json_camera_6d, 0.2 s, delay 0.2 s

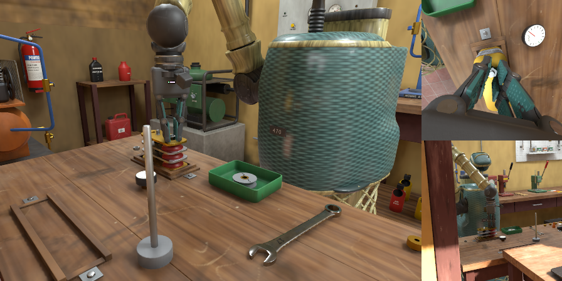R -92 -21 658, -1 95 30, -96 8 -27, 13. Camera 1075, 0 -95 -30
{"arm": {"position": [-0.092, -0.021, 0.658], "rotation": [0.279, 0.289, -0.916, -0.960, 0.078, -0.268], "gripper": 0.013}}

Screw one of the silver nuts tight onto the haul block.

{"arm": {"position": [-0.091, -0.022, 0.657], "rotation": [0.228, 0.293, -0.929, -0.974, 0.063, -0.219], "gripper": 0.033}}
